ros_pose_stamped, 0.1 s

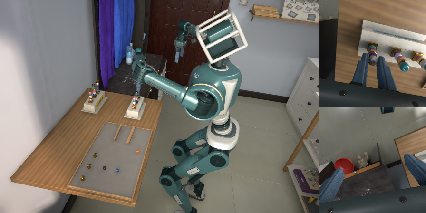R 302 -291 300, 0 0 -100, 0 100 0, 110. L 480 -52 134, -1 1 -100, -19 98 1, 16. Base. Camera -13 1121 883, 23 -79 -57, -94 -34 10
right_pose: {position: {x: 0.3021, y: -0.2914, z: 0.2998}, orientation: {x: 0.000, y: -1.000, z: -0.002, w: 0.002}}
right_gripper: {position: 0.1100}
left_pose: {position: {x: 0.4800, y: -0.0520, z: 0.1344}, orientation: {x: 0.094, y: -0.996, z: -0.004, w: 0.003}}
left_gripper: {position: 0.0164}
base: {forward: 0.0000, left: 0.0000, turn_left: 0.000}

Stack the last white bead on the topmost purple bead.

right_pose: {position: {x: 0.3021, y: -0.2913, z: 0.2997}, orientation: {x: 0.000, y: -1.000, z: -0.002, w: 0.002}}
left_pose: {position: {x: 0.4800, y: -0.0519, z: 0.1345}, orientation: {x: 0.094, y: -0.996, z: -0.004, w: 0.003}}
left_gripper: {position: 0.0284}
